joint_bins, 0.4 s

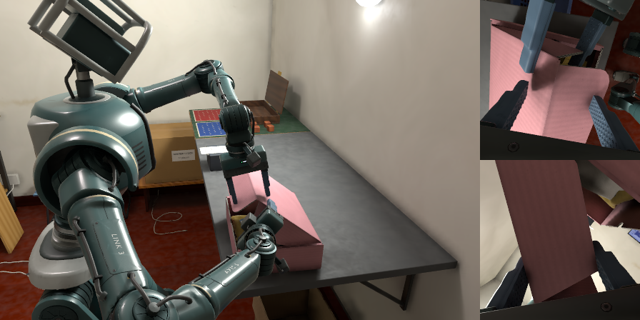R joints 41 67 -65 115 -22 28 -150, 418 -112 169, 27 95 -15, -63 6 -77, 70. L joints 108 3 -99 96 96 -80 -2, 400 -79 211, 19 -2 -98, -98 9 -20, 75. Torso joints 391. Base. Camera 202 -875 666, 19 90 -40, 98 -21 0

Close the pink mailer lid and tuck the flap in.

128 128 128 128 128 128 128 150 129 126 122 126 129 134 127 174 128 128 128 128
